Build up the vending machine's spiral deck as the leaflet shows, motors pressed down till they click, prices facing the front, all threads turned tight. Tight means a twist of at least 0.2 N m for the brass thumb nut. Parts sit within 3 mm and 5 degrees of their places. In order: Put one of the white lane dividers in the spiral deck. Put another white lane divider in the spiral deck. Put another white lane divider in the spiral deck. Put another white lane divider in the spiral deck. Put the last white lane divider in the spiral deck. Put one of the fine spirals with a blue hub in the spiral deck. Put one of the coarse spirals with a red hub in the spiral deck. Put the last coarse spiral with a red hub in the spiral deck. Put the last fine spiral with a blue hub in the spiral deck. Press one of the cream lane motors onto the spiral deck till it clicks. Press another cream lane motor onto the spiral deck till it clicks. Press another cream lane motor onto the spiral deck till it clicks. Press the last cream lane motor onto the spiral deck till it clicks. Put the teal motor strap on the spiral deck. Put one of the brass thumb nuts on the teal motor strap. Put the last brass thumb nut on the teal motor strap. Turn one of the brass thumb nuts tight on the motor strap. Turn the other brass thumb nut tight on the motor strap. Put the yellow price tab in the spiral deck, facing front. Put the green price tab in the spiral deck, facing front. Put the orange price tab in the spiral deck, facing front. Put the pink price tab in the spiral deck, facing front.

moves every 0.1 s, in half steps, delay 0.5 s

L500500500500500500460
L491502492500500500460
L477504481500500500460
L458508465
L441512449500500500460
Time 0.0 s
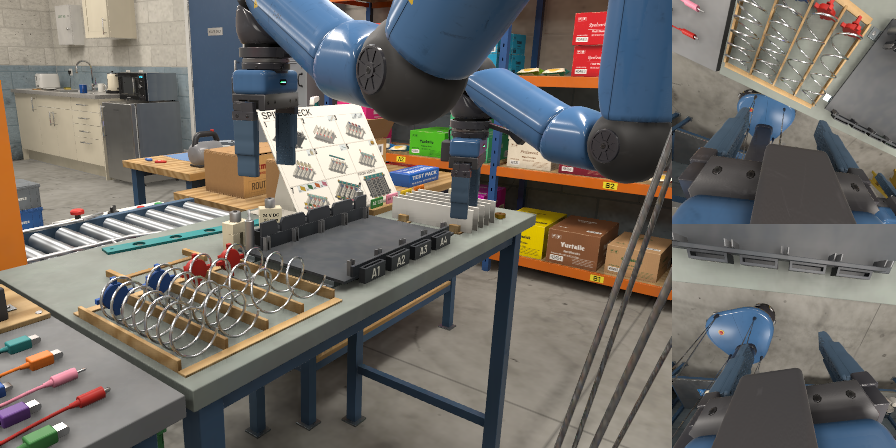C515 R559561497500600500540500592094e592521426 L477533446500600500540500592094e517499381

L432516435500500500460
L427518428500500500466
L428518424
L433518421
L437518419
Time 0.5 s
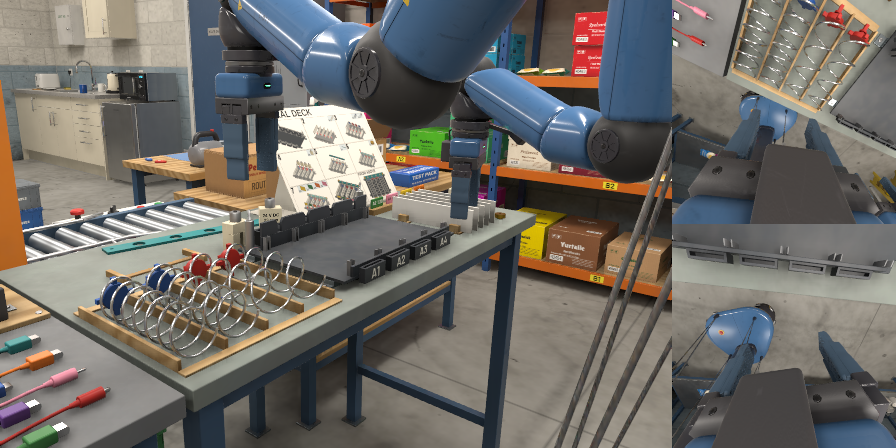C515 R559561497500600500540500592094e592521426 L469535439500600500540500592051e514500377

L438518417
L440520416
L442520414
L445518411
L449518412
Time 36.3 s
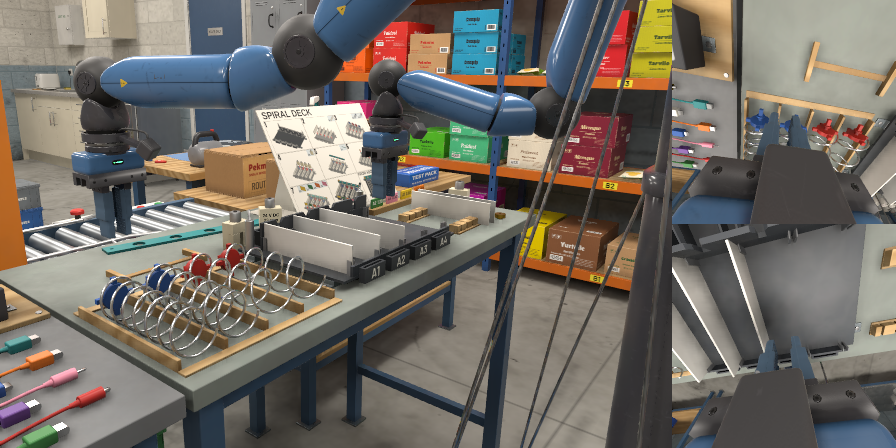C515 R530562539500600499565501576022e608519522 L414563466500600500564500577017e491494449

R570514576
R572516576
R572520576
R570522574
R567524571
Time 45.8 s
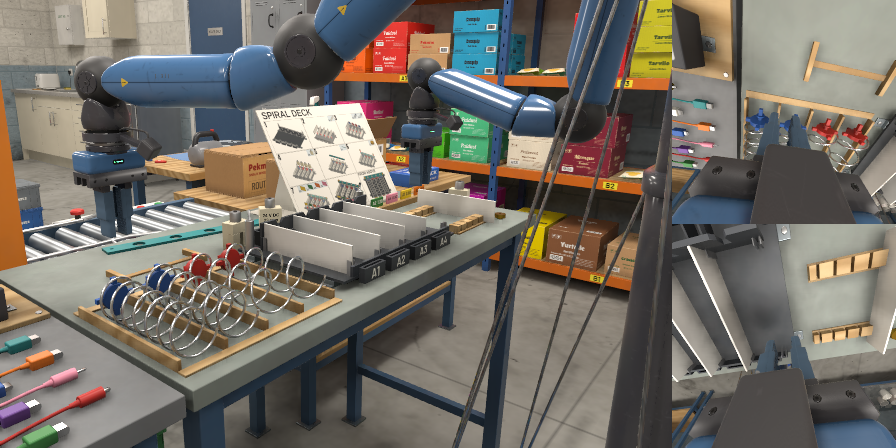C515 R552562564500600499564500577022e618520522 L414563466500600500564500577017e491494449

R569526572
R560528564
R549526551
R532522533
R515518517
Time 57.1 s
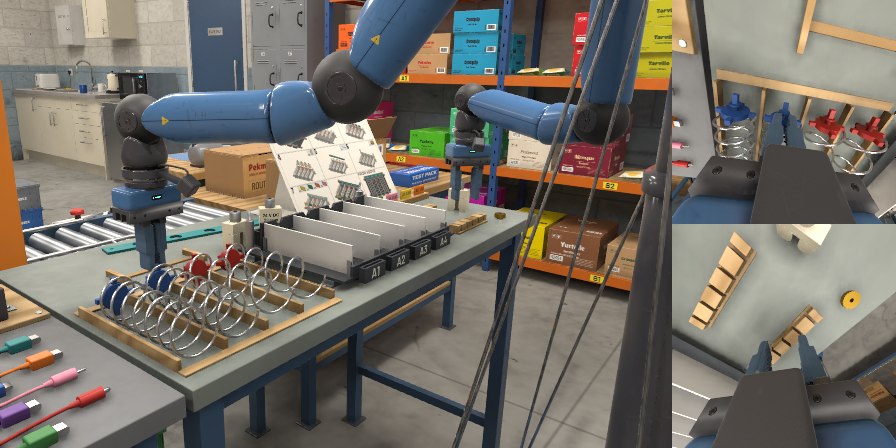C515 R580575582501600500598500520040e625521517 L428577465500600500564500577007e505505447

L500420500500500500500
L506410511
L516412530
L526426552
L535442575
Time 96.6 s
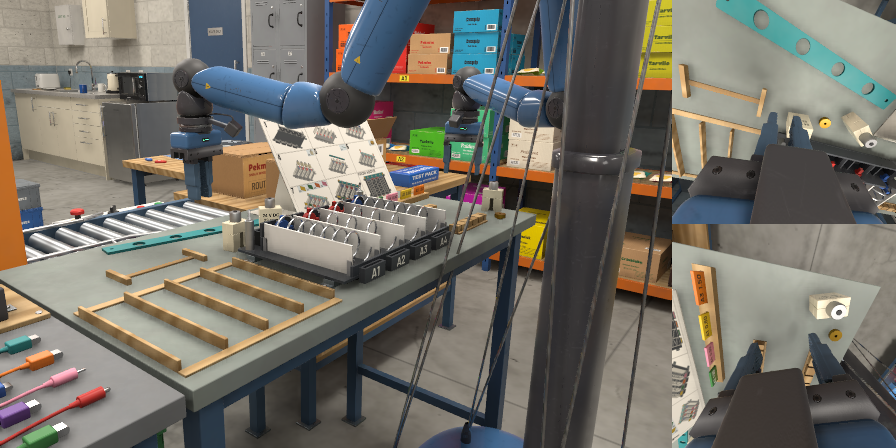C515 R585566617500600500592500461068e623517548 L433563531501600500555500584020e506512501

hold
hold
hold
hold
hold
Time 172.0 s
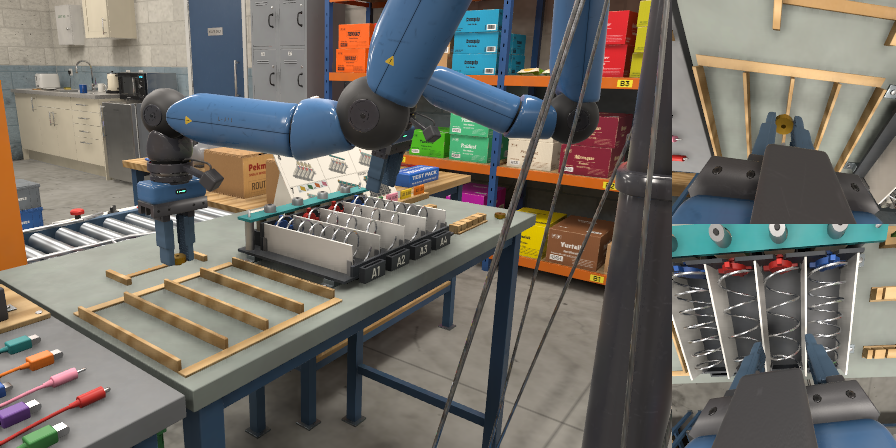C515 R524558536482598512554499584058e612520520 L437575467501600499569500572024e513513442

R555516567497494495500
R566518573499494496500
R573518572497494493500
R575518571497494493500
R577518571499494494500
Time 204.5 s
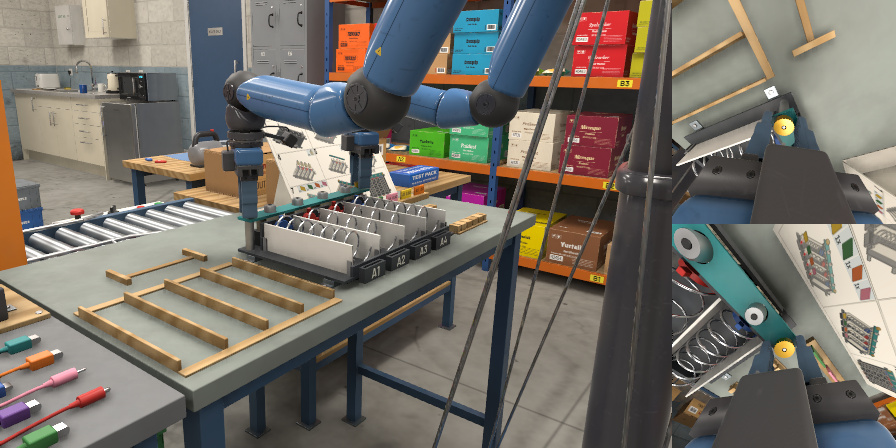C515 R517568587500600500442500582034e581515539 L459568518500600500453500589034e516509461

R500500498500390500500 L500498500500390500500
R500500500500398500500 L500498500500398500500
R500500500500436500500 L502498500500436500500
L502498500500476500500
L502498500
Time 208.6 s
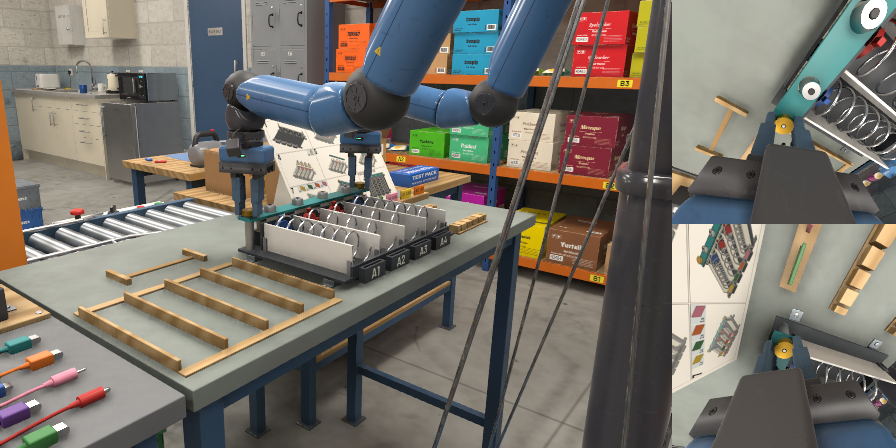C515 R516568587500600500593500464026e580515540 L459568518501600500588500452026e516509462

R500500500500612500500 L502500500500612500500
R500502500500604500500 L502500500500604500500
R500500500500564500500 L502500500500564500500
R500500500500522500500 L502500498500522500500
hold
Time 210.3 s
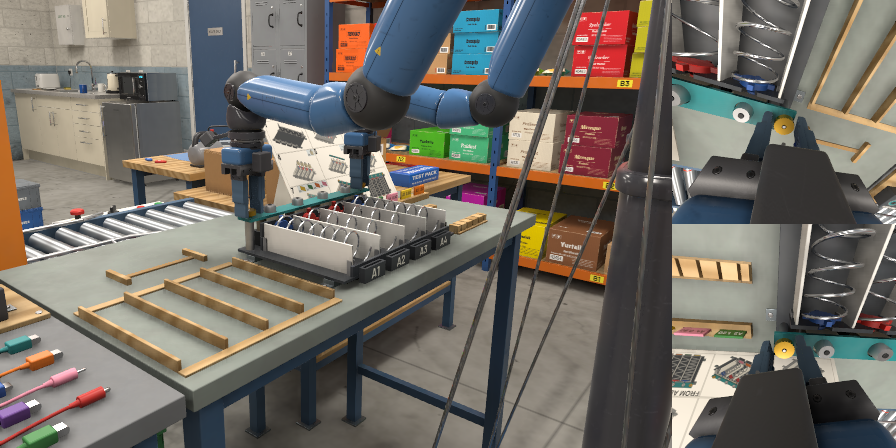C515 R516569587500600500457500410034e581515540 L459568518500600500445500416034e516509462

R500498500500412500500 L500500500500396500500
R500498500500412500500 L500500500500396500500
R500500500500412500500 L500498500500396500500
R500500500500412500500 L500498500500396500500
R500500500500410500500 L500500498500396500500
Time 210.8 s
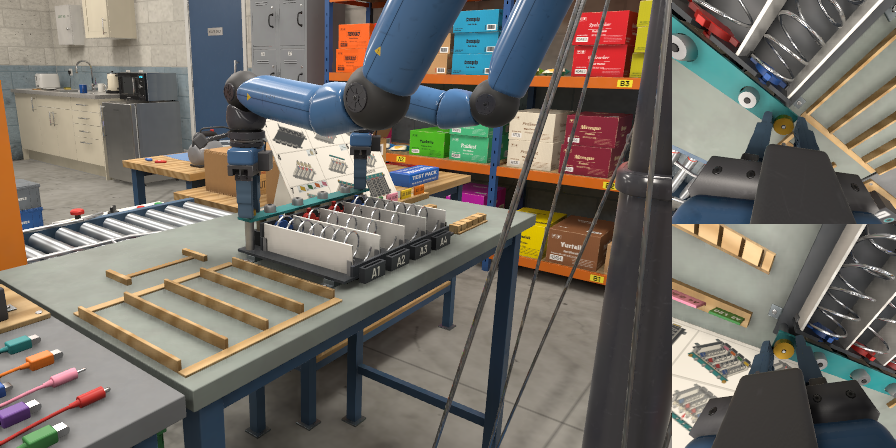C515 R516569587500600500509500400034e581515539 L459568518500600500503500400034e516509462

R500500500500410500500 L500500498500396500500
R502498500500412500500 L500500500500396500500
R502498498500412500500 L500498500500396500500
R500500498500412500500 L502498500500396500500
R500500500500412498500 L502500500500396500500
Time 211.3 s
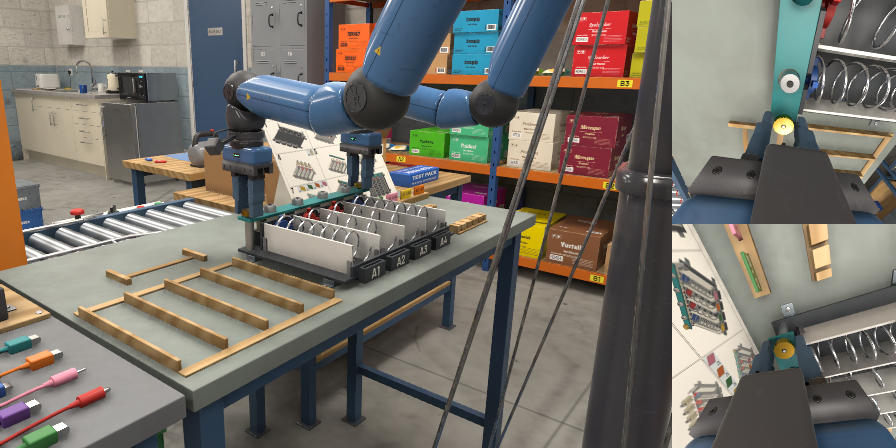C515 R516569587500600500580500440034e580515540 L459568518501600500585500447034e516509462

R500500500500410498500 L500500500500396500500
R500500500500410500500 L500500500500396500500
R500498500500412500500 L500500500500396500500
R500498500500412500500 L500500500500398500500
R500500500500410500500 L500498500500398500500
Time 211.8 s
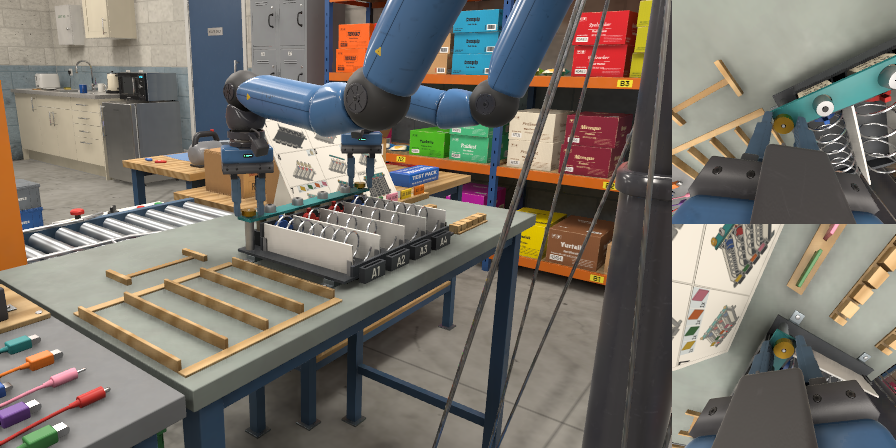C515 R516569587500600500598500519034e580515540 L459568518500600500591500542034e516509461

R500500500500412500500 L500498500500396500500
R502500500500412500500 L500498500500396500500
R500500500500410500500 L500500500502396500500
R500500500500412500500 L500500500502396500500
R500498498500412500500 L500500498500396500500
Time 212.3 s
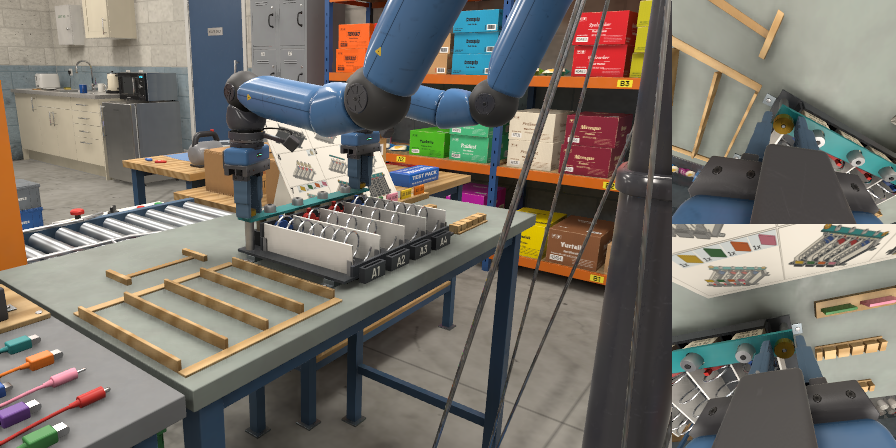C515 R516569587500600500550500586034e580515540 L459569518500600500516500599034e516509462

R500498498500410500500 L500498498500396500500
R500500500500410500500 L502500500500396500500
R500500500500412500500 L502500500500396500500
R500500500500418500500 L500500500500404500500
R500500500500448500500 L500498500500440500500
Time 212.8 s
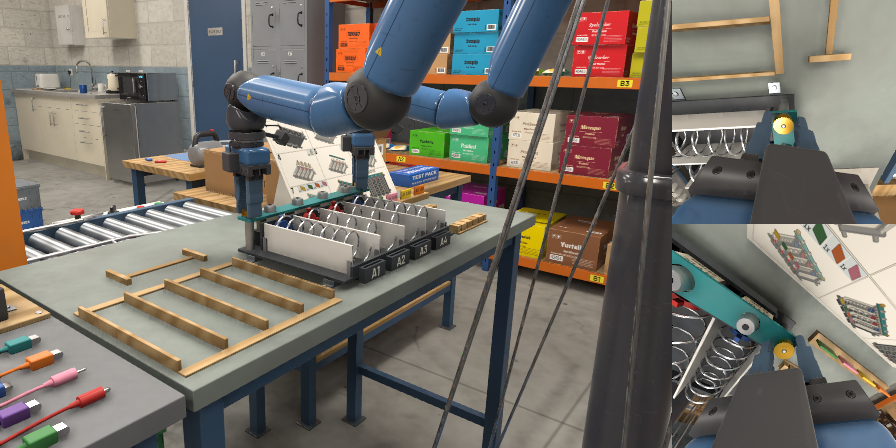C515 R516569587500600500470500595034e581515539 L459568518500600500427500568034e516509461

hold
hold
hold
R502498500500500500466 L500500500500500500466
hold
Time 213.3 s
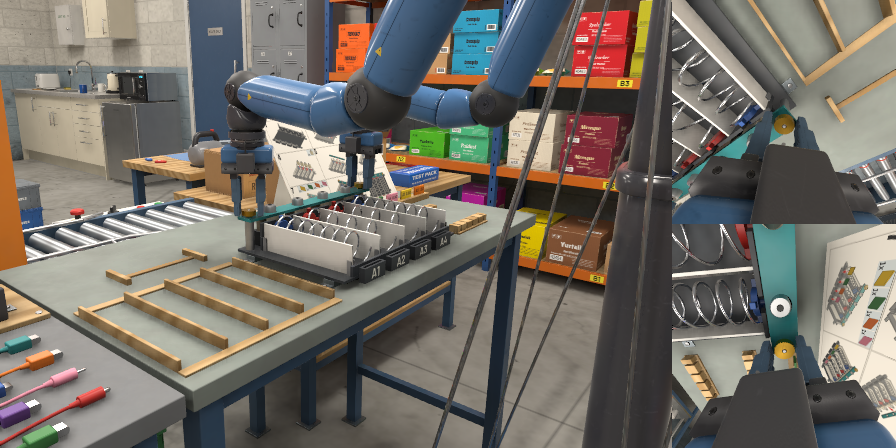C515 R516569587500600500411500545034e581515539 L459568518500600500401500483034e516509462

hold
hold
R500500498
hold
R500500498500518500500 L502500498500524500500
R500500498500550500500 L502500498500566500500
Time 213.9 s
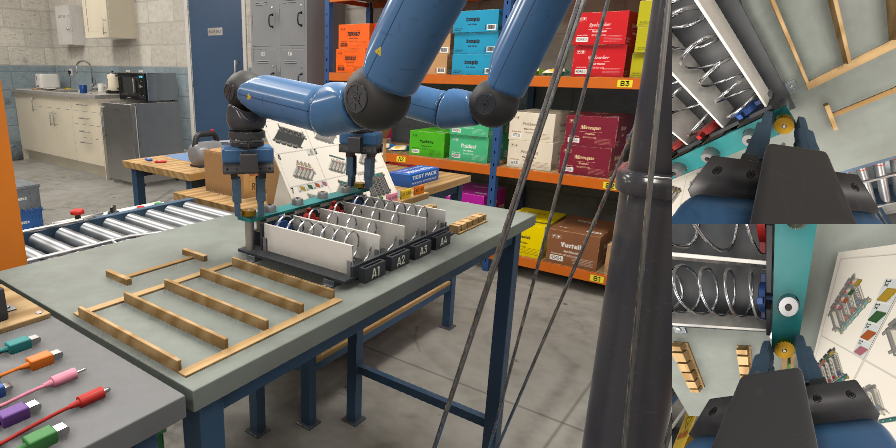C515 R516569587500600500409500542028e581515539 L459568518500600500402500479034e516509462

R500500498500570500500 L502500498500594500500
R500500498500576500500 L502500500500602500500
R500500498500578500500 L500500500500604500500
R500500498500578500500 L500500500500604500500
R500500500500578500500 L500500500500602500500
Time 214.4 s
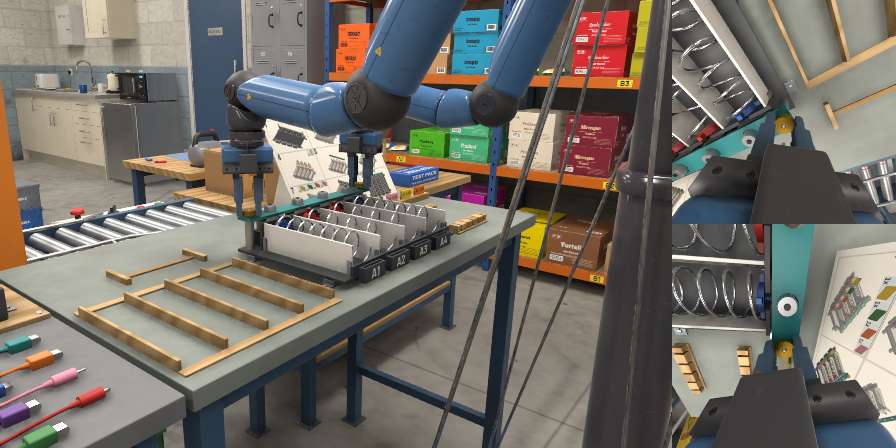C515 R516569587500600500414500552026e581515539 L459568518500600500400500493026e516509462

R500500500500578500500 L500500500500602500500
R500500500500578500500 L500500500500604500500
R500500500500578500500 L500500500500604500500
R500500500500578500500 L500500500500604500500
R500500500500578500500 L500500500500604500500
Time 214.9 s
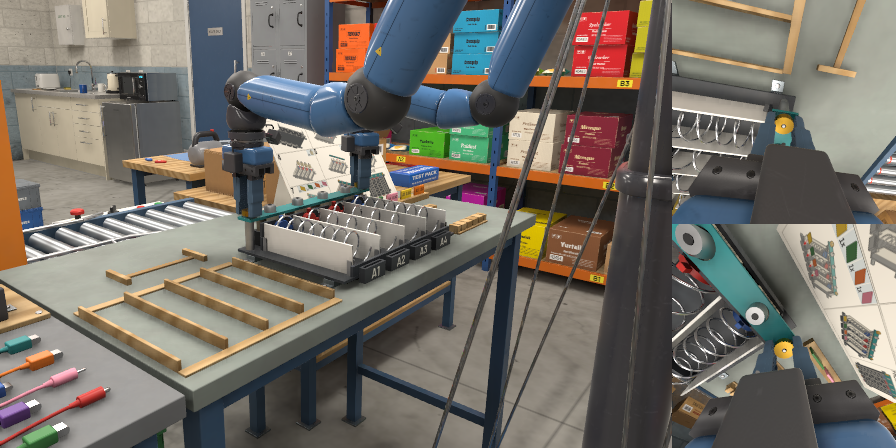C515 R517569587500600500470500596026e581515539 L459568518500600500437500578026e516509461

R500500500500578500500 L500500500500604500500
R500500500500578500500 L500500500500604500500
R500500500500578500500 L500500500500604500500
R500500500500580500500 L502500500500604500500
R500500500500580500500 L502500500500602500500
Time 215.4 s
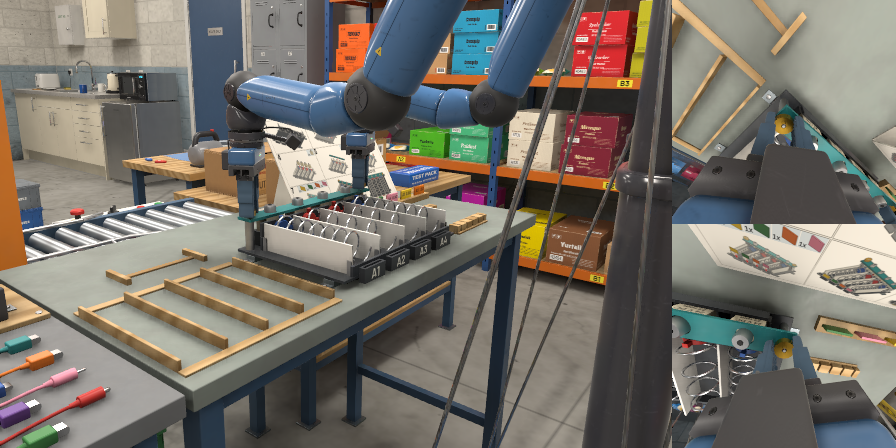C515 R517569587500600500542500591026e580515540 L459568518500600500530499596026e516509461

R500500500500580500500 L502500500500604500500
R500500500500582500500 L502500500500606500500
R500500500500582500500 L502500500500606500500
R500500500500582500500 L502500500500604500500
R500500500500582500500 L502500498500604500500
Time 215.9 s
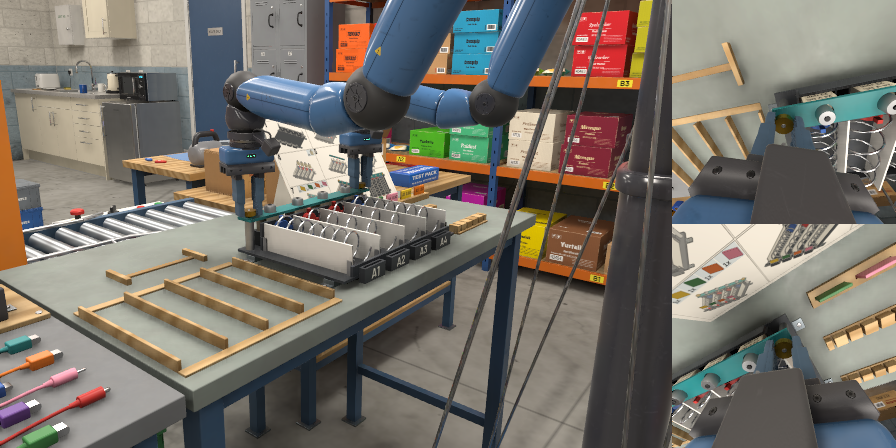C515 R516569587500600500592500539024e580515540 L459569518501600500596499529026e516509462

R500500500500582500500 L500500498500606500500
R500500500500580500500 L500500498500606500500
R500500500500578500500 L500500500500606500500
R500500500500580500500 L502500500500606500500
R500500500500562500500 L500500500500582500500
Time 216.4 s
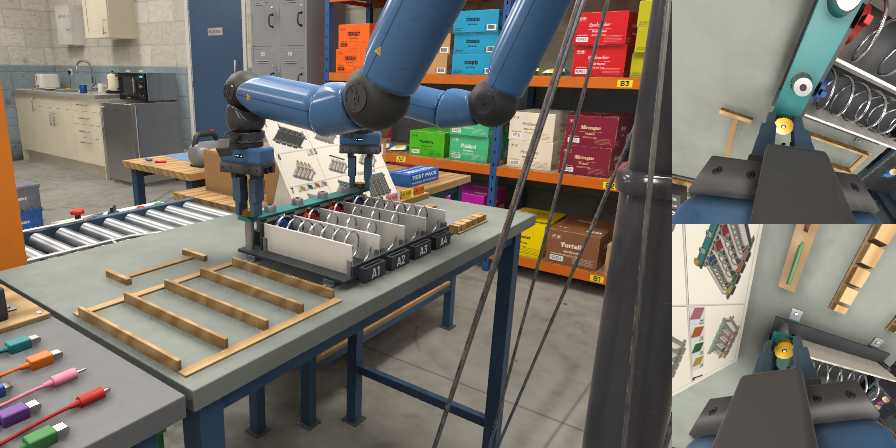C515 R516569587500600499595499468026e580515540 L459569518500600500578500437024e516509462

R500500500500532500500 L500500500500542500500
hold
hold
R500500500500524500500
R500500500500544500500
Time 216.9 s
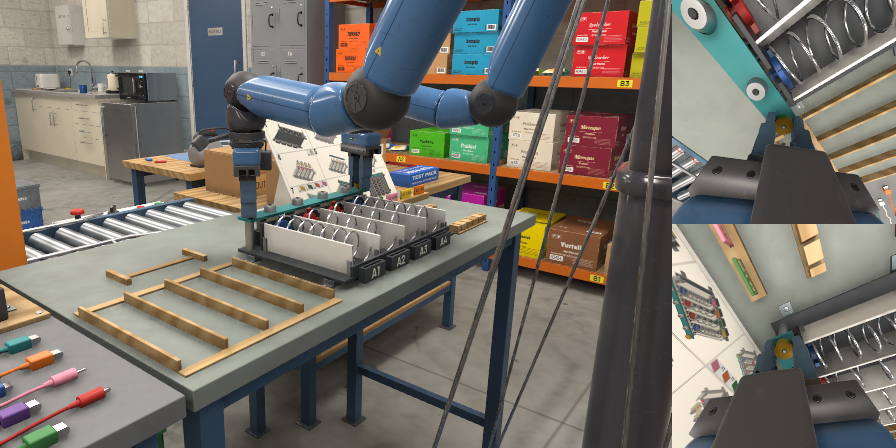C515 R516569587500600499550499413026e580515540 L459569518500600500494500400026e516509462

R500500500500532500500
hold
hold
R500500500500534500500
R500500500500562500500
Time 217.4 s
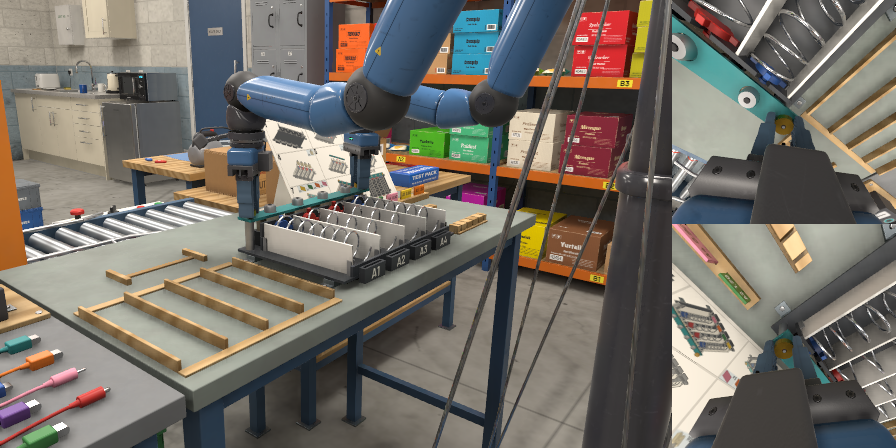C515 R516569587500600499531499405025e580515540 L459569518500600500484500401026e516509462

R502500500500548500500
R502500498500522500500
hold
hold
R500500498500502500510 L500500500500502500510
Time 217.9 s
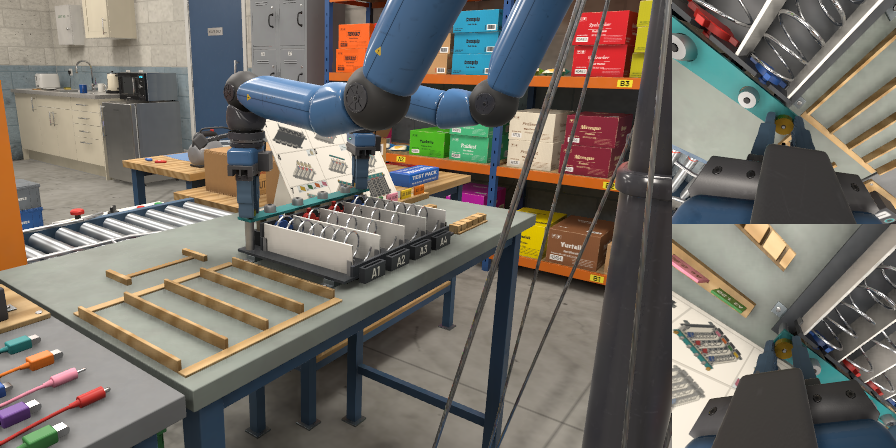C515 R516569587500600499507500400025e580515540 L459569518500600500484500401026e516509462

R500500498500502500508 L500500500500502500507
hold
hold
hold
hold
R500496502 L500496500
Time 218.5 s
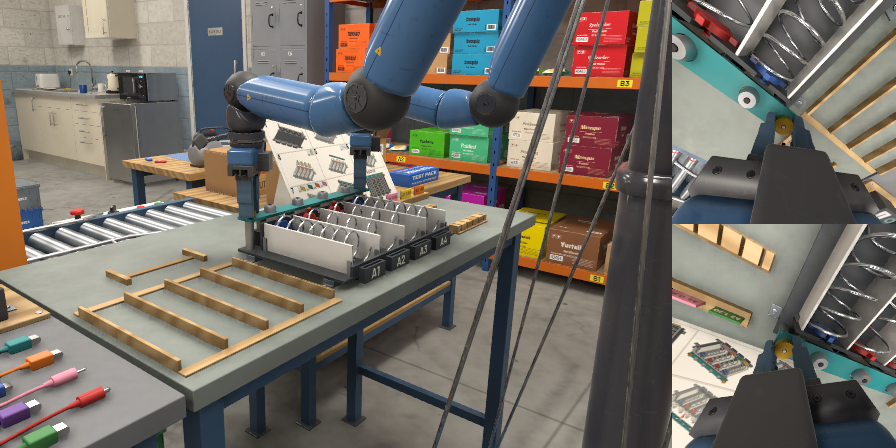C515 R516569587499600500492500400025e581515539 L459569518500600500484500401026e516509462

R500480500 L500482498
R502460500500498500500 L498466498
R505438505500486500500 L488452489
R510426512500472500500 L472446480500498500500
R514440519500456500500 L450456465500496500500
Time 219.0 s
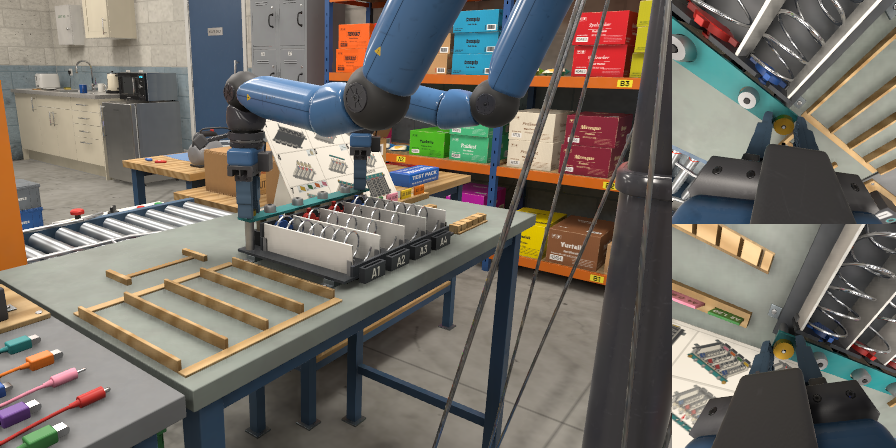C515 R516569587499600500492500400033e581515539 L459568518500600500483500401033e516509462

R517462524500442498500 L430474453498496500500
R517480526500438498500 L421494447498496500500
R517488526500438500500 L417510446500494500500
R517494526500438500500 L420520444500494500500
R519498526500438500500 L422524445500494502500
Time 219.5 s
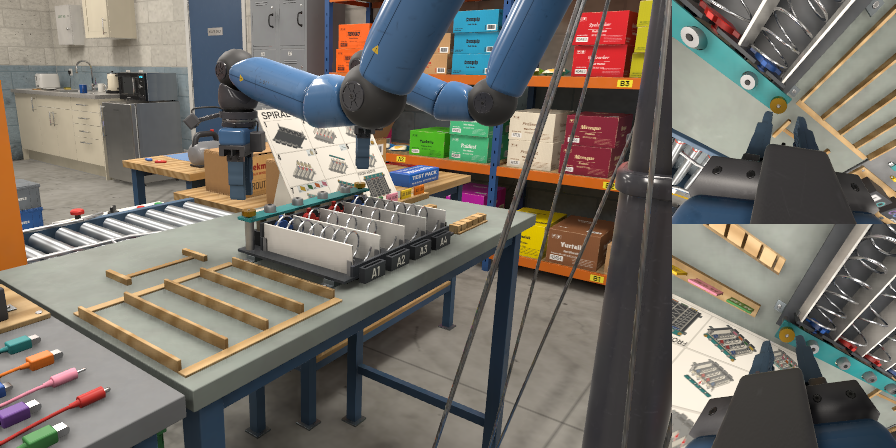C515 R518554590499600500512500401033e580514541 L453557514500600500485500401033e512507461

R519502524500436500500 L425530448500496502500
R519502524500436500500 L429532450500496502500
R519504526500438498500 L441530461500496502500
R519508526500438498500 L457528471
R519510526500438500500 L475520483500498500500
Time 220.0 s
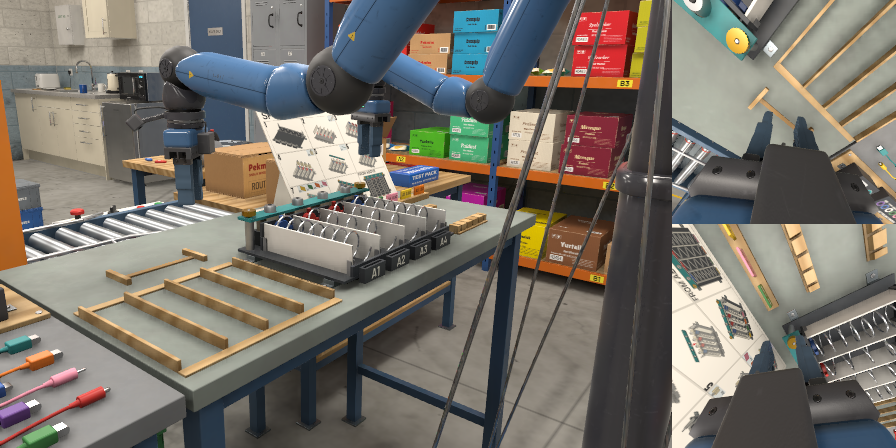C515 R523551597500600500565500424033e580513545 L431560499501600500490500401033e500501458

R519510526500438500500 L488512491
R521510525500436500500
R521510525500436500500 L500500500
R519512526500438500500
R517514526500438500500
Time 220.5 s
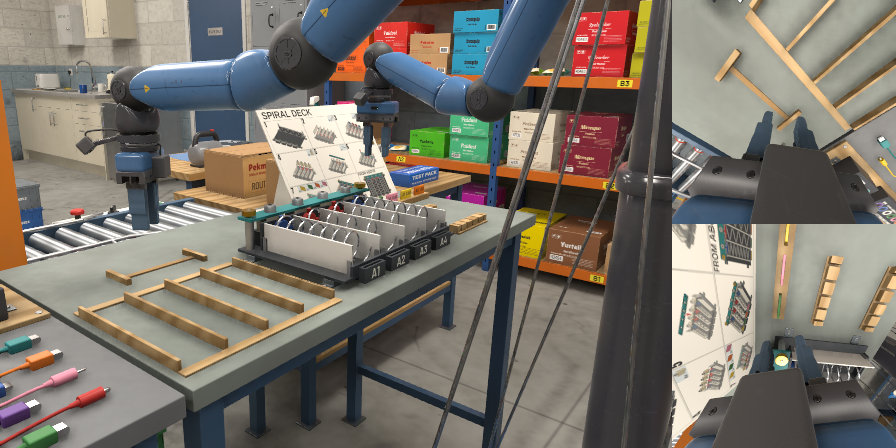C515 R528552604500600499597500474033e581513547 L417568489501600500492500400033e488493457

R517514524500438500500
R519514524500438500500
R519514526502438500500
R519514526502436500500
R519516526500436500500
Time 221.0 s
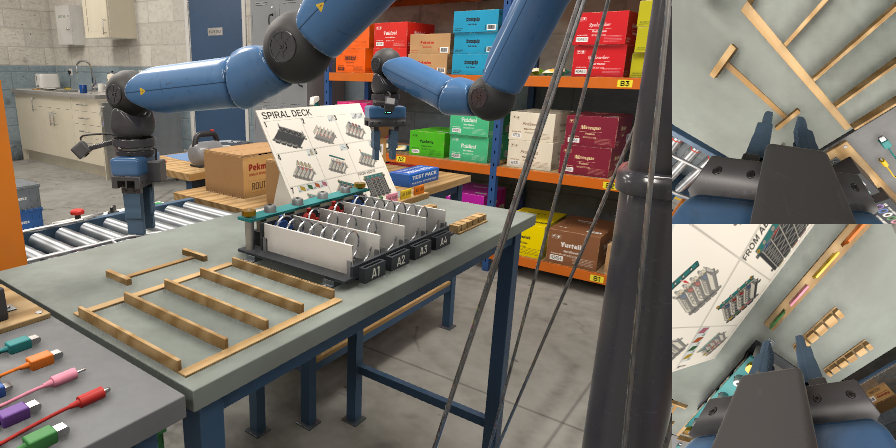C515 R534556611500600499594500533033e582512550 L417568489500600500493500400033e487492457

R519518524500438500500
R519518524500438500500
R519518526500438500500
R519518526500438500500
R519518526502436500500
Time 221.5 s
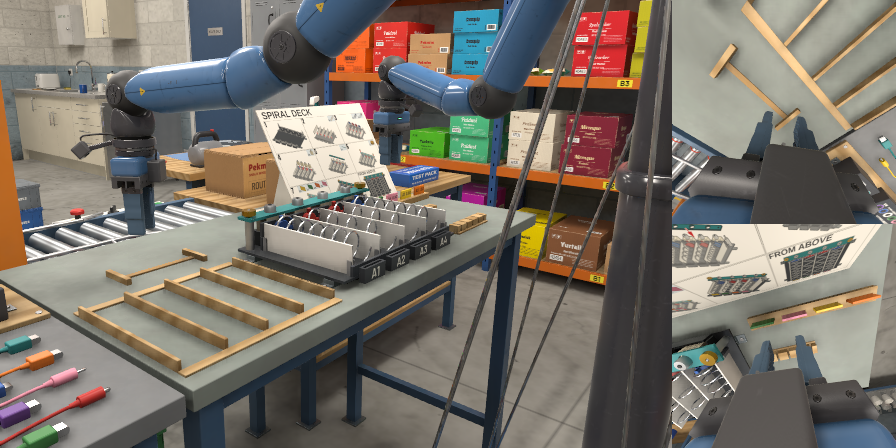C515 R539560618500600500560500580033e583512553 L416568489500600500493500400033e487492457

R517520524502436500500
R519522524500438500500
R519522524500438500500
R519520526502438500500
R519522526502438500500
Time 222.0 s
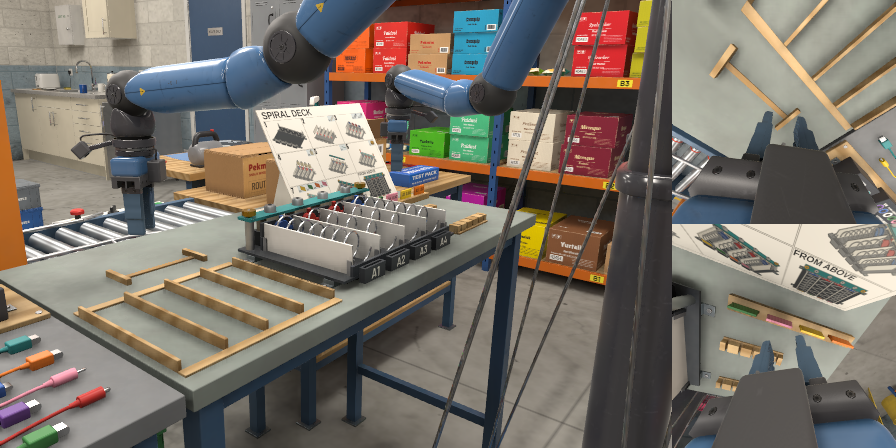C515 R544566625500600500505500600033e584510557 L416569489500600500493500400033e487492457

R517524524500440498500
R516522522500448498500
R511520517500458500500
R508518510500474500500
R503514505502488500500
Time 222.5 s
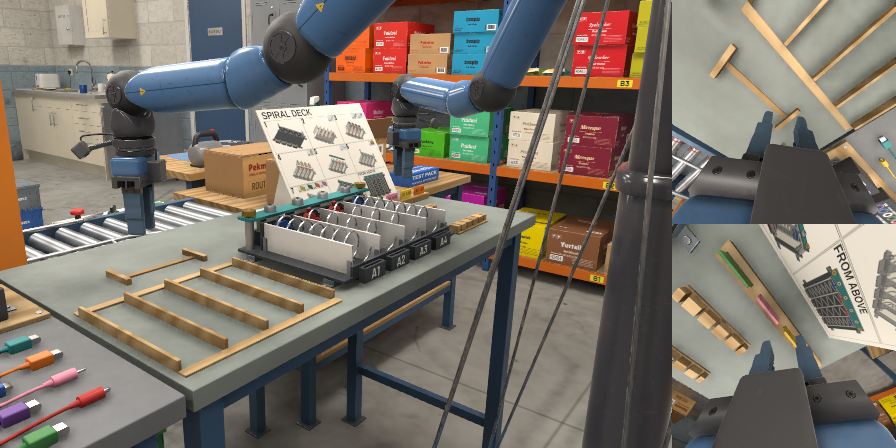C515 R549572633500600500448500585033e585508561 L416569489500600500493500400033e487492457

R502506500
R500502498500500500500
hold
R500498500
hold
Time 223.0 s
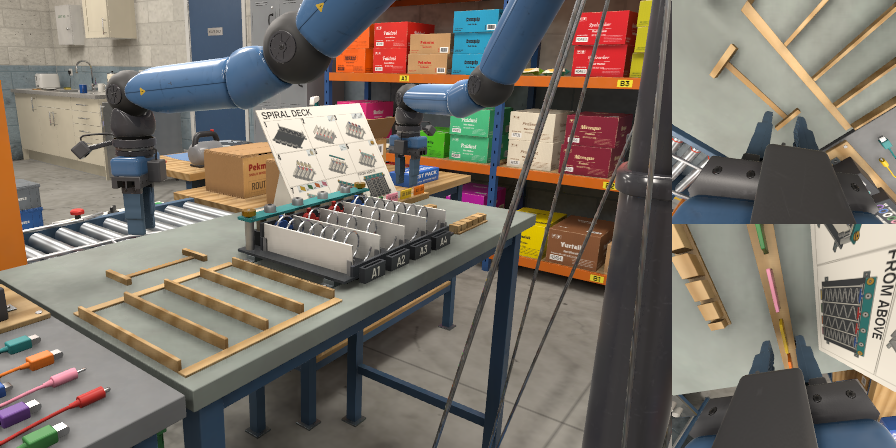C515 R551577637500600501423500564033e585507565 L416569489500600500493500400033e487492457

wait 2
R500508498
R500518498
R498524500
R498524500
R500520498
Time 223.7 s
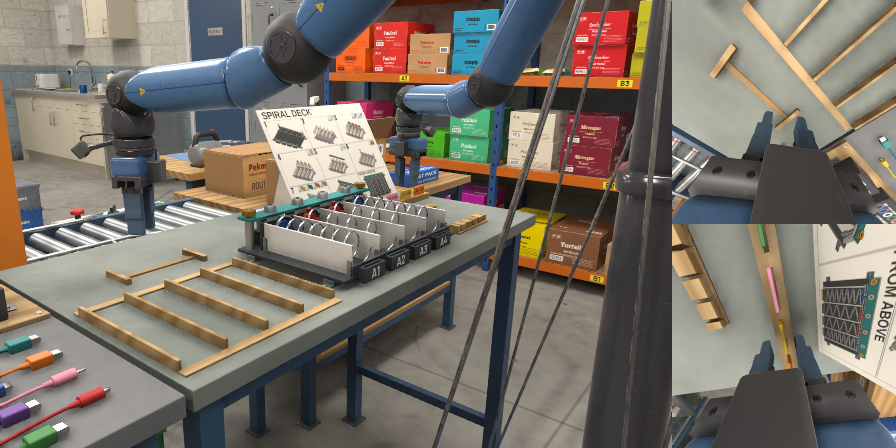C515 R552578636500600501423500564033e585507565 L416569489500600500493500400033e487492457

R500512498
R500504500
hold
R500500500
hold
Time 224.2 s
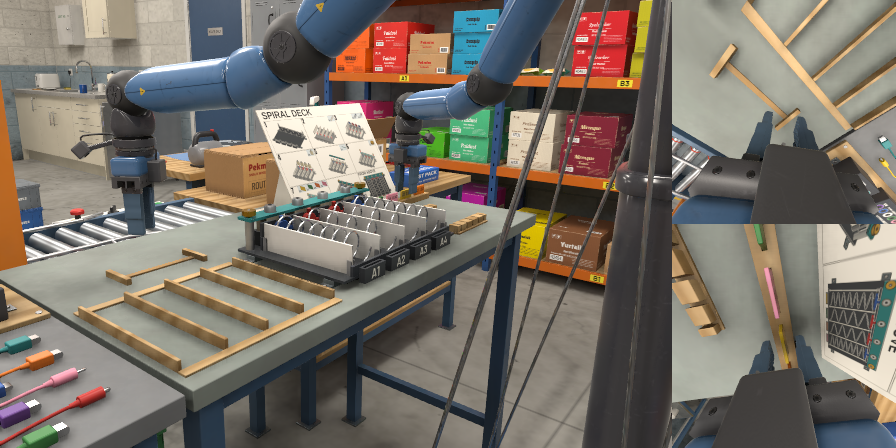C515 R551583636500600500423500564033e585506566 L416569489500600500493500400033e487492457

hold
hold
R500498500500500502467
hold
hold
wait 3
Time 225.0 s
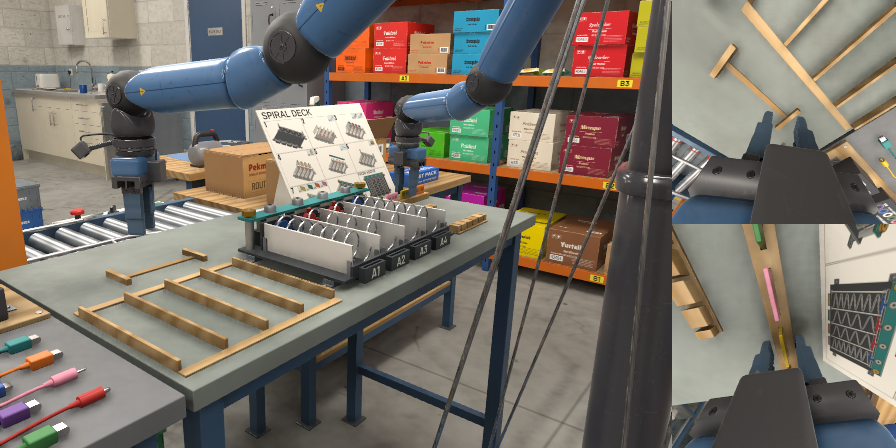C515 R551584636500600500423500564033e584506566 L416569489500600500493500400033e487492457

hold
hold
R502490498
R502472498
R500456498
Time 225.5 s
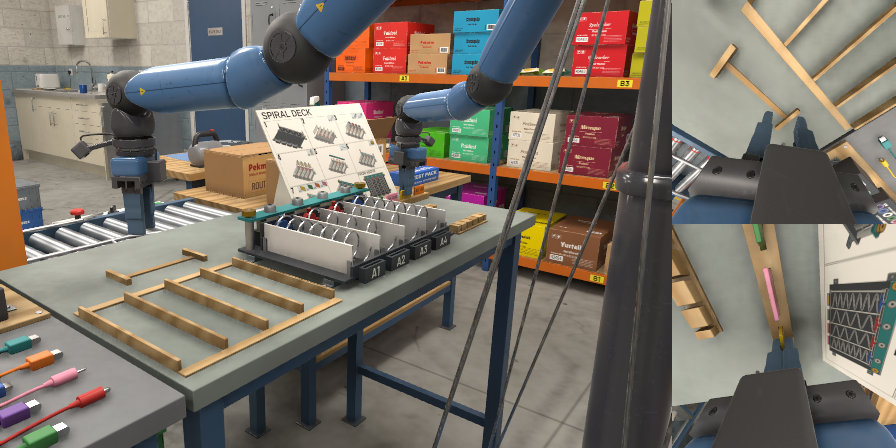C515 R551584636499600500423499564004e585506566 L416569489500600500493500400033e487492457

R501448496
R499452484
R498462459
R498470432
R496472411
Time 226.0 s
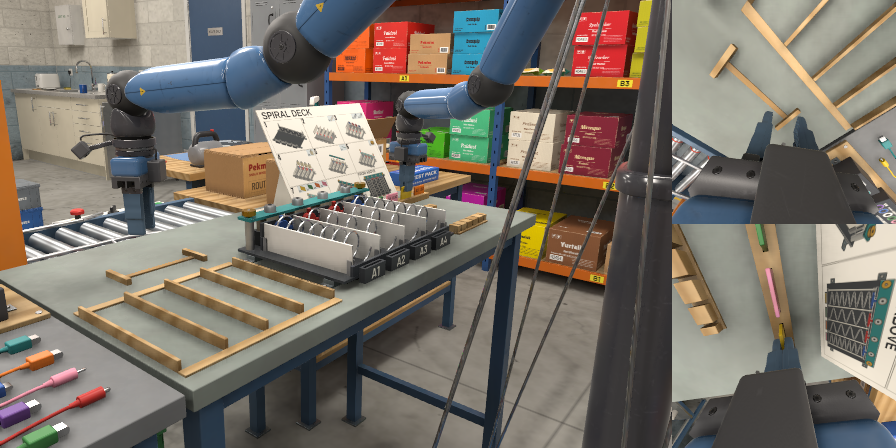C515 R551579636499600500423499564004e585507564 L416569489500600500493500400033e487492457

R495476399
R494478394
R490480394
R488482393
R487484395
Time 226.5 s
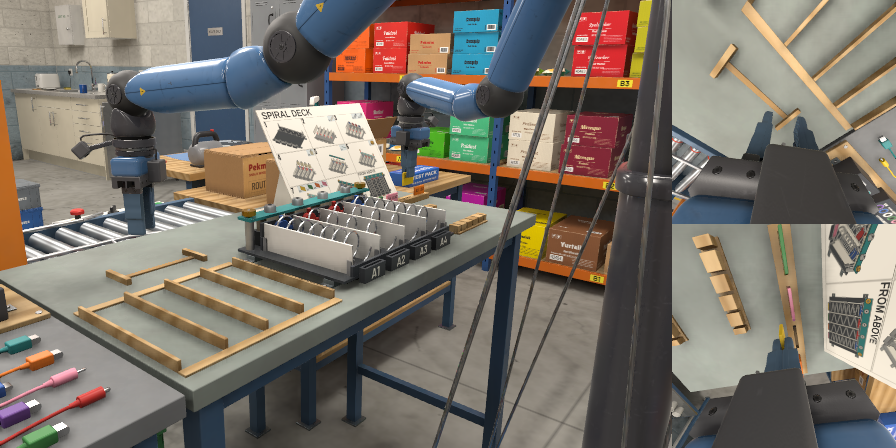C515 R551568623499600501423499564004e589514552 L416569489500600499493499400033e487492457

R485486395498500500500
R483486394
R481486394
R479488394
R479490394
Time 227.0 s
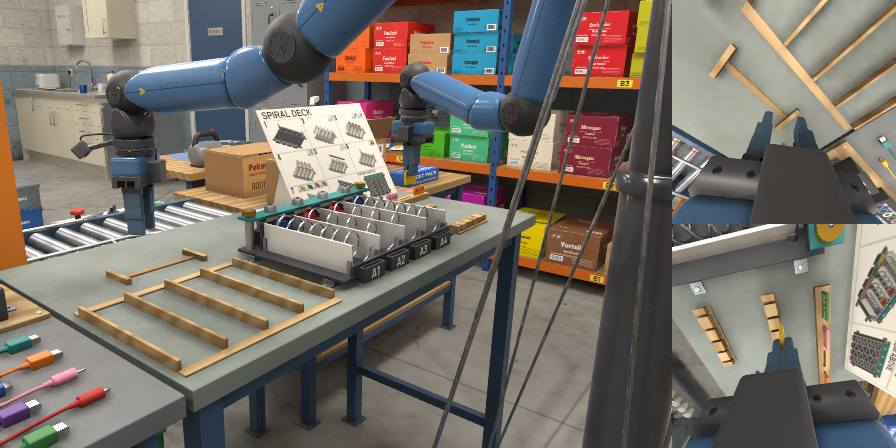C515 R548562594499600501423499564004e597519532 L416569489500600500493500400033e487492457

R477492393
R475492395
R473492394
R473494394
R471496396
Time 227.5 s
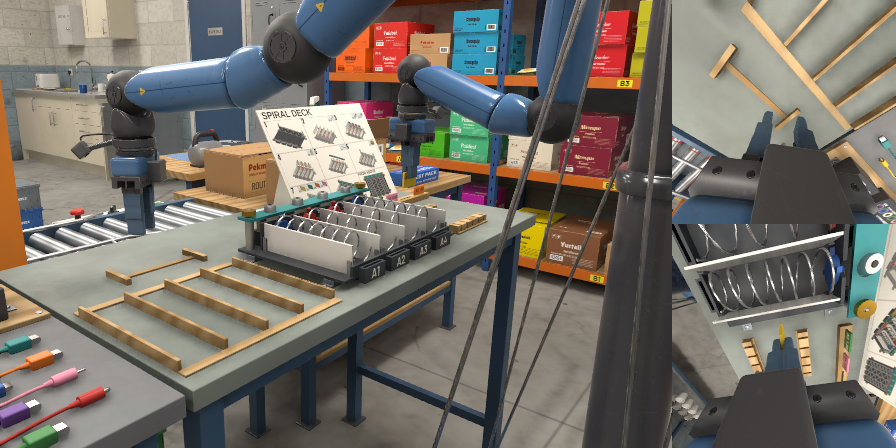C515 R543559565500600501423499564004e606521520 L416568489500600500493500400033e487492457

R469496395
R469498395
R466502397
R464504397
R463506396
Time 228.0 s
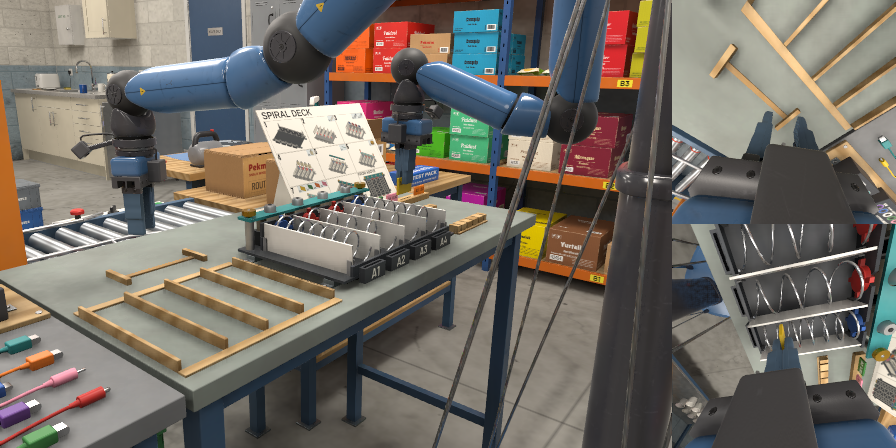C515 R536557537500600501423499564004e611520520 L417568489500600500493500400033e487492457

R460512398
R458518399
R462528410
R468540428
R477550452
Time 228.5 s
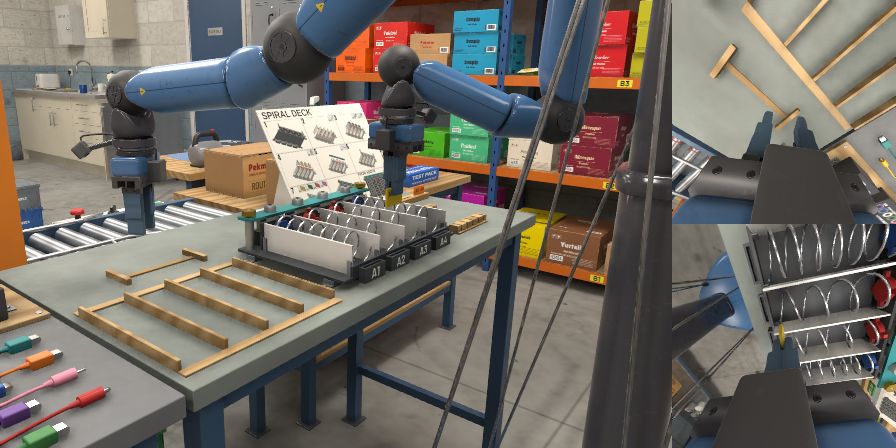C515 R527557509500600501423499564004e603521520 L416568489500600499493500400033e487492457

R490558478
R499552496
R502536500
R500518500
hold
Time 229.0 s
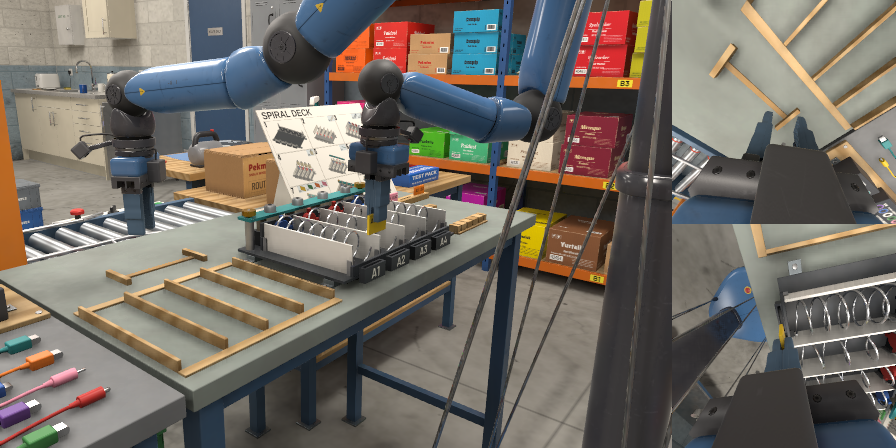C515 R518566488500600501423500564004e592519515 L416569489500600500493500400033e487492457

hold
hold
R500500500
hold
hold
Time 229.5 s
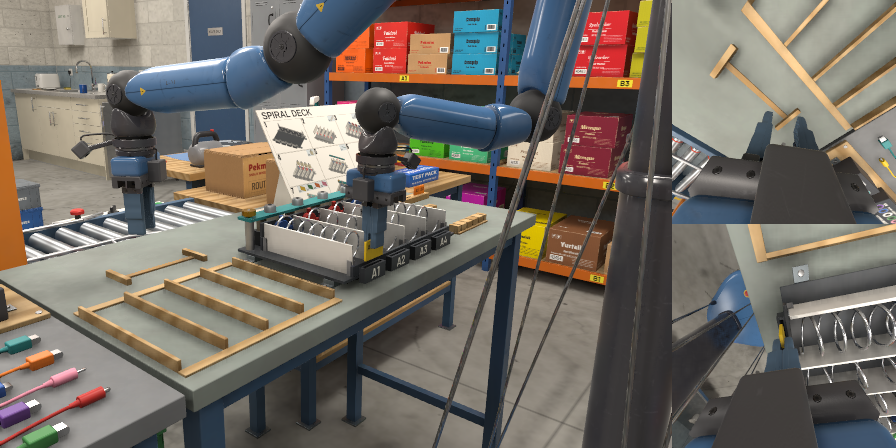C515 R518574488500600500423500564004e593520516 L417568489500600500493500400033e487492457

hold
R500508500
R498516500
R498520500
R500520500
R502518500
R502516500
